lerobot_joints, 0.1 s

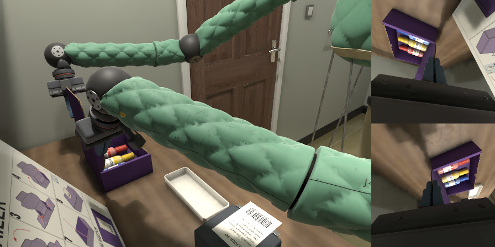R joints 46 39 -30 64 73 -96 -87, 908 -474 163, -3 43 -90, -100 -6 1, 2. L joints 45 11 -54 86 50 -70 -12, 834 -172 163, 23 -53 -82, 91 42 -1, 2. Torso joints 880. Base. Camera 804 375 451, -31 -85 -42, -93 36 -6
{"right_j1.pos": 45.5, "right_j2.pos": 38.7, "right_j3.pos": -29.6, "right_j4.pos": 63.6, "right_j5.pos": 73.1, "right_j6.pos": -95.7, "right_j7.pos": -86.8, "right_grip.pos": 2, "left_j1.pos": 44.7, "left_j2.pos": 11.5, "left_j3.pos": -54.3, "left_j4.pos": 86.4, "left_j5.pos": 49.7, "left_j6.pos": -69.9, "left_j7.pos": -12.0, "left_grip.pos": 2, "t1.pos": 880.5, "forward.pos": 0.0, "left.pos": 0.0, "turn_left.pos": 0.0}

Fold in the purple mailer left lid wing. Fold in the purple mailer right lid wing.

{"right_j1.pos": 38.2, "right_j2.pos": 41.2, "right_j3.pos": -24.7, "right_j4.pos": 73.8, "right_j5.pos": 70.9, "right_j6.pos": -88.2, "right_j7.pos": -65.2, "right_grip.pos": 0, "left_j1.pos": 41.1, "left_j2.pos": 9.2, "left_j3.pos": -54.1, "left_j4.pos": 91.2, "left_j5.pos": 32.1, "left_j6.pos": -72.8, "left_j7.pos": 12.0, "left_grip.pos": 0, "t1.pos": 880.5, "forward.pos": 0.0, "left.pos": 0.0, "turn_left.pos": 0.0}
